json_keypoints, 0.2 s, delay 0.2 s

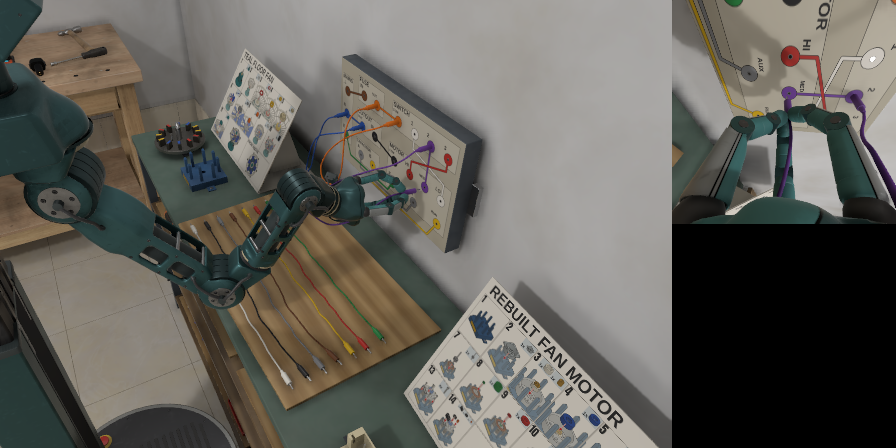R 669 -127 1118, 98 -16 -11, 1 -50 87, 0, tips 0 -4 151, 12 7 151, -6 3 154. Base. Camera 121 -834 1766, 38 67 -63, 88 -48 2
{"arm": {"points": [550.9, -107.3, 1131.2, 668.4, -122.0, 1109.7, 668.7, -131.9, 1127.1], "thumb": [0.0, -3.8, 151.4], "index": [12.3, 7.1, 150.7], "middle": [-5.7, 3.3, 153.7]}, "base": [0.0, 0.0, 0.000]}

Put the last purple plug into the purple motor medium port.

{"arm": {"points": [557.1, -96.2, 1131.3, 672.8, -120.9, 1108.9, 672.3, -130.7, 1126.3], "thumb": [0.0, 5.7, 145.9], "index": [2.8, 1.4, 145.7], "middle": [10.5, -5.8, 142.2]}}
